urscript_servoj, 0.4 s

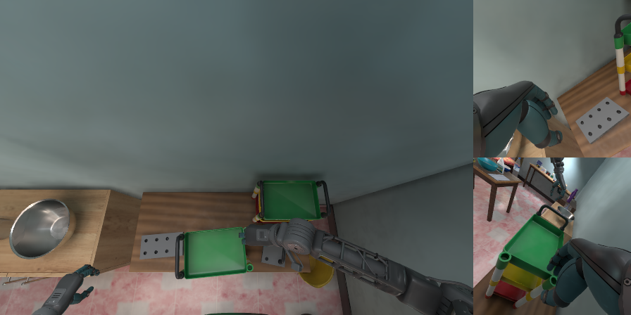R joints -1 50 -59 127 41 -48 -31, 197 -65 378, 0 1 -100, 3 100 1, 37, tips 15 21 124, 24 73 125, 6 73 125, -10 40 66. L joints -23 99 -83 114 -79 -54 162, 59 498 367, 0 -1 -100, -100 0 0, 30, tips 15 -24 124, 24 -70 125, 6 -69 125, -10 -41 66. Torso joints 725. Base. Head 0 69. Camera 216 0 1143, 36 0 -93, 0 -100 0
servoj([-0.0133, 0.8693, -1.0231, 2.2143, 0.7223, -0.8382, -0.5422]) # right
rq_move(157) # right
set_thumb([0.015, 0.021, 0.124]) # right
set_index([0.024, 0.073, 0.125]) # right
set_middle([0.006, 0.073, 0.125]) # right
set_ring([-0.010, 0.040, 0.066]) # right
servoj([-0.3976, 1.7309, -1.4505, 1.9840, -1.3722, -0.9469, 2.8313]) # left
rq_move(175) # left
set_thumb([0.015, -0.024, 0.124]) # left
set_index([0.024, -0.070, 0.125]) # left
set_middle([0.006, -0.069, 0.125]) # left
set_ring([-0.010, -0.041, 0.066]) # left
set_torso([0.725])
set_base([0.000, 0.000, 0.0000])
set_head([0.0008, 1.2000])

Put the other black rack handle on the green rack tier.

servoj([-0.0869, 1.0556, -1.0478, 2.0757, 0.8863, -0.5214, -0.7268]) # right
set_ring([-0.010, 0.041, 0.066]) # right
servoj([-0.3974, 1.7310, -1.4505, 1.9845, -1.3708, -0.9472, 2.8296]) # left
rq_move(174) # left
set_thumb([0.015, -0.025, 0.124]) # left
set_head([-0.0021, 1.2000])
